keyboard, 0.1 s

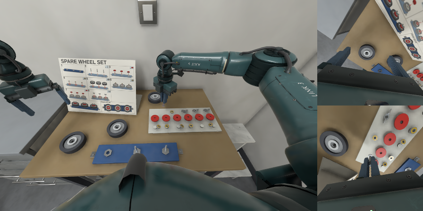R 27 372 414, -1 100 0, 68 0 -73, 7. L -436 301 298, 1 100 0, 86 -1 51, 110. Base. Head -10 45. Camera 482, 0 70 71, 100 0 0

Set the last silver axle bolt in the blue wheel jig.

R> a19 r2 s18 x7
